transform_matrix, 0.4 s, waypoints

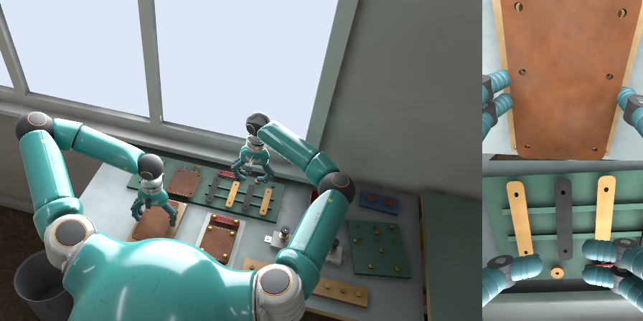R 575 -86 109, -1 0 -100, 0 100 0, 31, tips 0 -25 130, 12 23 131, -12 23 130. L 385 172 47, 1 1 -100, 0 -100 -1, 91, tips 0 56 145, 12 -52 147, -12 -52 147. Base. Camera -372 -207 1158, 69 12 -71, 23 -97 7
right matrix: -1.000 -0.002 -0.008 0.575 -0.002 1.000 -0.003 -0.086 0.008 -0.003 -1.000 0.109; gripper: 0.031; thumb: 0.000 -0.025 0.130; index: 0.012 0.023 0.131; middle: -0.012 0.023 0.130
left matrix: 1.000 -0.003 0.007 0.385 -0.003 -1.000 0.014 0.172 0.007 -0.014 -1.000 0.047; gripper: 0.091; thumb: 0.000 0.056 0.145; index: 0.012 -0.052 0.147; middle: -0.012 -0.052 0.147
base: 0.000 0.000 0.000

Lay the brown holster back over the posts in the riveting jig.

right gripper: 0.030; thumb: 0.000 -0.024 0.129
left matrix: 1.000 -0.002 0.007 0.385 -0.002 -1.000 0.013 0.172 0.007 -0.013 -1.000 0.040; gripper: 0.076; thumb: 0.000 0.044 0.146; index: 0.012 -0.042 0.147; middle: -0.012 -0.042 0.147
